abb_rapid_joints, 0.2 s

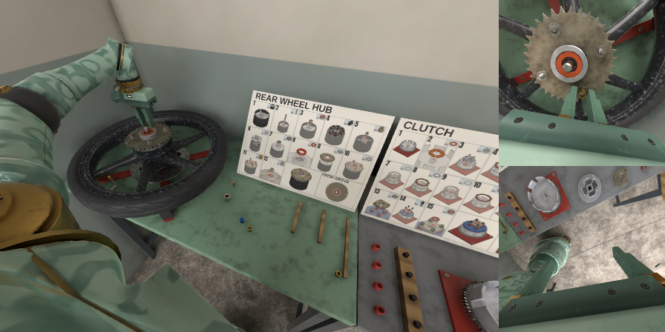R joints 30 137 -22 114 160 -93 29, 313 -477 341, 1 1 -100, 1 -100 -1, 110. L joints 86 79 -71 57 -134 115 142, 420 680 168, 0 0 -100, -38 93 1, 19. Torso joints 293. Base. Head 35 45. Camera 151 47 530, 58 41 -71, 57 -82 0
T_ROB_R: MoveAbsJ [29.9,136.9,-22.2,113.8,160.5,-93.4,28.9], vmax, fine, tool0;
T_ROB_R: g_MoveTo 110.0;
T_ROB_L: MoveAbsJ [86.4,78.5,-71.5,56.6,-133.8,115.0,141.5], vmax, fine, tool0;
T_ROB_L: g_MoveTo 19.1;
Set_torso [292.6];
Set_base [0.0,0.0,0.0];
Set_head [34.9,45.0];

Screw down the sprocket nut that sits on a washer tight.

T_ROB_L: MoveAbsJ [85.2,78.5,-69.7,56.5,-134.6,115.6,157.0], vmax, fine, tool0;
T_ROB_L: g_MoveTo 7.1;
Set_head [34.8,45.0];
